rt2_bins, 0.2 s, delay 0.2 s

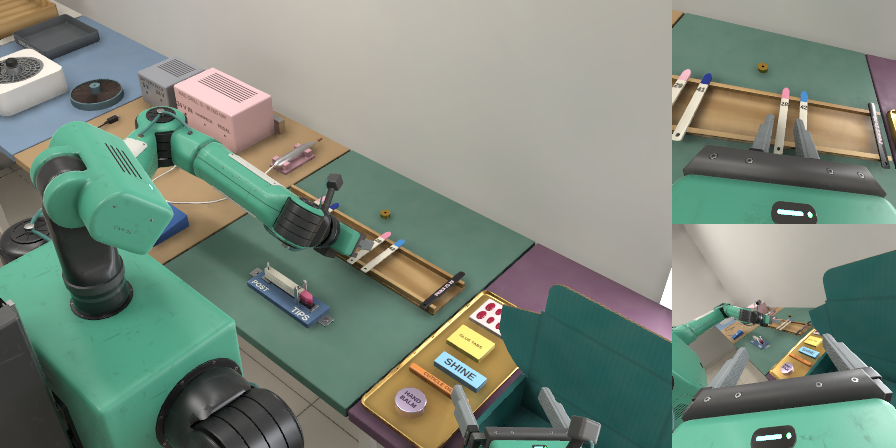R 342 -440 241, 60 79 -14, 76 -61 -22, 110. L 606 53 56, 75 -1 -67, 0 -100 1, 30. Base. Camera -228 -728 1030, 54 55 -63, 70 -72 -3

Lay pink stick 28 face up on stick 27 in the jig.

0 128 128 128 128 128 128 0 127 128 122 128 128 128 234 128 128 128
